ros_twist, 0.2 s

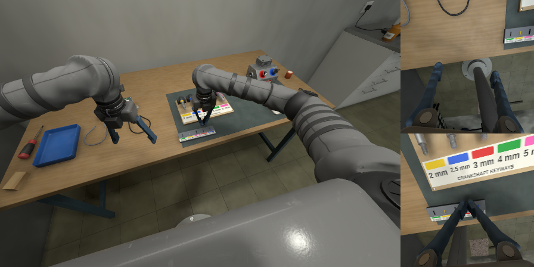R 547 -155 51, 1 1 -100, 3 -100 -1, 1. L 440 135 161, 0 0 -100, -25 -97 0, 124. Camera 91 -19 596, 58 -15 -80, -26 -97 0

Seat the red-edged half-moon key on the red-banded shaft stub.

right_twist: {linear: {x: 0.177, y: -0.042, z: 0.070}, angular: {x: -0.04, y: -0.07, z: 0.06}}
right_gripper: {position: 0.000}
left_twist: {linear: {x: 0.000, y: 0.000, z: 0.000}, angular: {x: 0.00, y: 0.00, z: 0.00}}
left_gripper: {position: 0.124}
